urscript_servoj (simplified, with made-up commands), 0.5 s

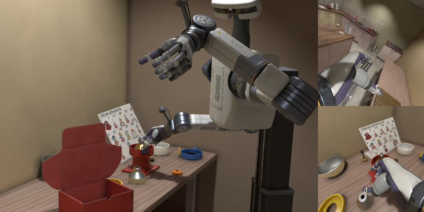R joints -44 20 16 134 -20 -54 118, 342 -429 167, 71 7 -70, 10 -100 0, 38, tips 15 10 124, 15 83 126, 7 43 74, -10 41 66, -21 39 60. L joints 2 88 35 130 42 -106 138, 447 512 626, 87 16 -46, 19 -98 1, 96, tips 15 12 123, 21 -106 124, 4 -106 125, -13 -107 122, -28 -104 102. Torso joints 841. Base. Camera 596 1618 723, -15 -97 -18, -99 15 3
right: servoj([-0.7697, 0.3435, 0.2795, 2.3355, -0.3458, -0.9490, 2.0512])
right: rq_move(153)
right: set_thumb([0.015, 0.010, 0.124])
right: set_index([0.015, 0.083, 0.126])
right: set_middle([0.007, 0.043, 0.074])
right: set_ring([-0.010, 0.041, 0.066])
right: set_little([-0.021, 0.039, 0.060])
left: servoj([0.0333, 1.5426, 0.6160, 2.2762, 0.7276, -1.8576, 2.4170])
left: rq_move(0)
left: set_thumb([0.015, 0.012, 0.123])
left: set_index([0.021, -0.106, 0.124])
left: set_middle([0.004, -0.106, 0.125])
left: set_ring([-0.013, -0.107, 0.122])
left: set_little([-0.028, -0.104, 0.102])
set_torso([0.841])
set_base([0.000, 0.000, 0.0000])

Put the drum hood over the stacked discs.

right: servoj([-0.7263, 0.3088, 0.1440, 2.1551, -0.4643, -0.7402, 2.0666])
right: set_index([0.015, 0.084, 0.126])
left: servoj([0.0329, 1.5374, 0.6162, 2.2782, 0.7236, -1.8579, 2.4145])
set_torso([0.842])
